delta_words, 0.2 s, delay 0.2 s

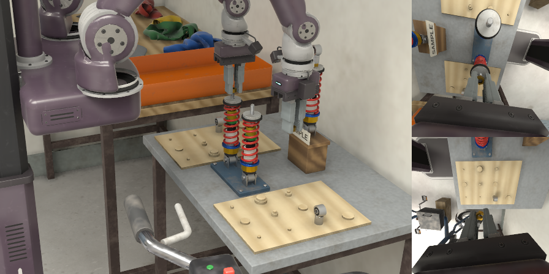R 197 584 1303, -1 100 0, 83 0 56, 16. L 80 605 1583, 0 100 1, -93 1 -37, 16. Base. Camera 840, 1 43 90, 100 -1 0

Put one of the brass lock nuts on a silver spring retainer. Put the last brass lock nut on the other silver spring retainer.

R right 0 close 16 L down 15 tipaway 0 close 16 B500500500
